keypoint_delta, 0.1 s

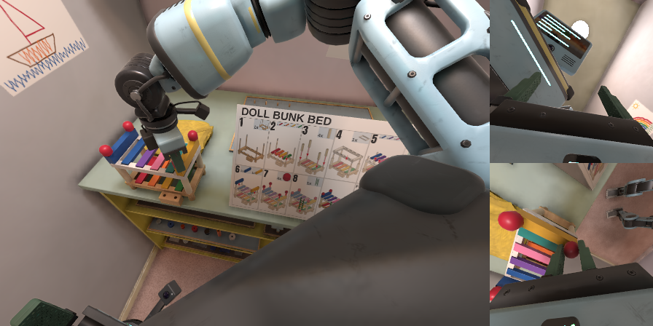R -166 371 314, 0 100 0, 51 0 -86, 26. L -144 241 -11, 17 -98 10, -93 -13 35, 110. Base. Head -30 50. Camera 547, 0 76 64, 100 0 0

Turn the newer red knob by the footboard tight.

R500501500514500478486500522 L500500500 B500500500
